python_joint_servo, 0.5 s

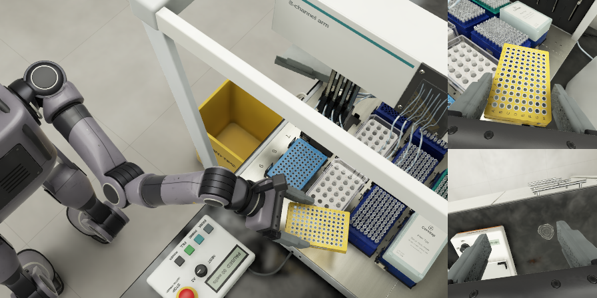R joints 134 41 -116 63 -63 109 -161, 486 -363 152, 0 0 -100, 0 100 0, 94. L joints 71 -10 24 68 140 75 5, 697 373 93, 73 41 -54, 50 -87 1, 83. Torso joints 255. Camera 770 51 1041, -29 33 -90, 76 65 -1
right.servo_j([2.342, 0.719, -2.024, 1.104, -1.105, 1.900, -2.809])
right.gripper.move(0.094)
left.servo_j([1.247, -0.181, 0.420, 1.194, 2.436, 1.305, 0.083])
left.gripper.move(0.083)
torso.move(0.255)

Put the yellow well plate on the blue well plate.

left.servo_j([1.293, -0.125, 0.353, 1.042, 2.051, 1.421, 0.578])
left.gripper.move(0.074)
